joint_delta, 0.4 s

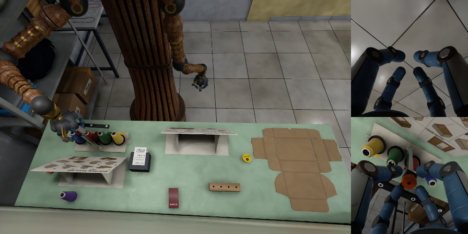R joints 58 75 -93 114 75 -93 162, 608 -267 1064, -1 0 -100, -28 -96 0, 43, tips 0 -31 179, 31 0 178, 0 31 179, -31 0 179. L joints 88 0 54 50 0 -50 -52, -178 442 426, 0 0 -100, 0 -100 0, 30, tips 0 24 178, 25 0 179, 0 -25 179, -25 0 179. Torso joints 476. Base. Camera 973 334 1975, -46 -7 -89, -6 100 -5

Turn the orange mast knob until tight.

R499530478504518529143501t500500500i500500500m500500500r499500500 L500500500500500500501501t500501500i500500500r500500500 B500500500
